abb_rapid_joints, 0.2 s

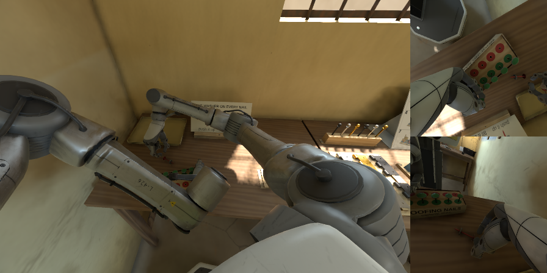R joints 55 36 -39 84 101 -100 -56, 600 -148 863, -21 -9 -97, -40 92 0, 2, tips 18 38 122, 19 64 123, 7 47 73, -11 45 65. L joints 106 1 -107 123 38 -75 -48, 424 -231 916, 84 -49 -22, 19 -11 98, 2, tips 17 -43 134, 26 -61 135, 6 -60 135, -11 -47 60. Torso joints 684. Base. Head -34 43. Camera 124 -49 1387, 60 -41 -68, -57 -82 0
T_ROB_R: MoveAbsJ [54.6,36.2,-39.1,83.8,101.1,-99.8,-56.3], vmax, fine, tool0;
T_ROB_R: g_MoveTo 1.5;
T_ROB_R: Set_thumb [17.5,37.8,122.4];
T_ROB_R: Set_index [18.7,63.7,123.2];
T_ROB_R: Set_middle [7.4,47.3,73.2];
T_ROB_R: Set_ring [-10.7,44.7,65.1];
T_ROB_L: MoveAbsJ [105.6,1.2,-107.4,122.5,38.2,-75.4,-48.4], vmax, fine, tool0;
T_ROB_L: g_MoveTo 1.6;
T_ROB_L: Set_thumb [17.3,-42.8,134.0];
T_ROB_L: Set_index [25.6,-61.0,135.5];
T_ROB_L: Set_middle [6.0,-60.3,135.2];
T_ROB_L: Set_ring [-10.6,-46.6,60.5];
Set_torso [683.7];
Set_base [0.0,0.0,0.0];
Set_head [-34.5,43.0];

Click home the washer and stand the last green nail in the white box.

T_ROB_R: MoveAbsJ [55.8,35.6,-37.3,79.1,97.8,-93.7,-49.2], vmax, fine, tool0;
T_ROB_R: g_MoveTo 4.4;
T_ROB_R: Set_thumb [17.4,35.3,122.4];
T_ROB_R: Set_index [18.5,65.6,123.2];
T_ROB_R: Set_middle [6.8,47.0,78.7];
T_ROB_R: Set_ring [-10.7,44.1,69.1];
T_ROB_L: MoveAbsJ [105.6,1.3,-107.5,122.6,38.2,-75.3,-48.5], vmax, fine, tool0;
T_ROB_L: g_MoveTo 0.0;
T_ROB_L: Set_thumb [15.3,-62.8,126.0];
T_ROB_L: Set_index [23.6,-49.3,130.5];
T_ROB_L: Set_middle [5.6,-50.7,131.1];
